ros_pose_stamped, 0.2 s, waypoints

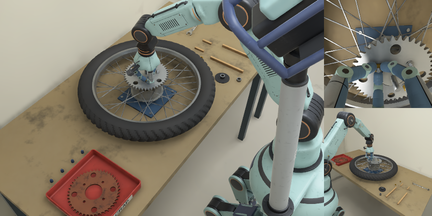R 516 83 144, 8 -7 -99, 88 -47 10, 8, tips 0 -11 146, 10 8 147, -11 7 146. Base. Camera -168 777 1083, 44 -49 -75, -76 -66 -1
pose: {position: {x: 0.5164, y: 0.0831, z: 0.1439}, orientation: {x: 0.856, y: 0.514, z: 0.016, w: 0.049}}
gripper: {position: 0.0083}
thumb: {thumb_x: 0.0000, thumb_y: -0.0112, thumb_z: 0.1456}
index: {index_x: 0.0102, index_y: 0.0076, index_z: 0.1467}
middle: {middle_x: -0.0105, middle_y: 0.0067, middle_z: 0.1465}
base: {forward: 0.0000, left: 0.0000, turn_left: 0.000}

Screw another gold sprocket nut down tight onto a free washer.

pose: {position: {x: 0.5172, y: 0.0837, z: 0.1430}, orientation: {x: 0.918, y: 0.393, z: 0.022, w: 0.046}}
gripper: {position: 0.0000}
thumb: {thumb_x: 0.0000, thumb_y: -0.0050, thumb_z: 0.1429}
index: {index_x: 0.0001, index_y: 0.0015, index_z: 0.1412}
middle: {middle_x: -0.0007, middle_y: -0.0004, middle_z: 0.1405}
base: {forward: 0.0001, left: 0.0001, turn_left: 0.000}
